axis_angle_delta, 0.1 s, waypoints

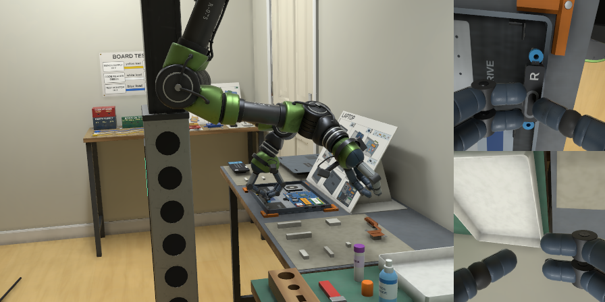R 346 -350 972, 52 -25 -82, 7 97 -25, 18, tips 0 -18 130, 12 17 131, -12 17 131. L 198 118 840, 2 1 -100, -100 1 -2, 5, tips 0 11 129, 12 -11 131, -12 -11 131. Base. Camera -182 -1409 1327, 16 97 -20, 98 -17 -4

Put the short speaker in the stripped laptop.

right position: 0.0 0.0 0.0; rotation: 0.11 -0.01 -0.99 0.4; thumb: 0.0 0.0 0.1; index: 0.0 0.0 0.0; middle: 0.0 0.0 0.0
left position: 0.2 0.2 0.0; gripper: 0.0; thumb: 0.0 -0.3 -0.2; index: 0.0 0.3 -0.2; middle: 0.0 0.3 -0.2
base: 0.0 0.0 0.0
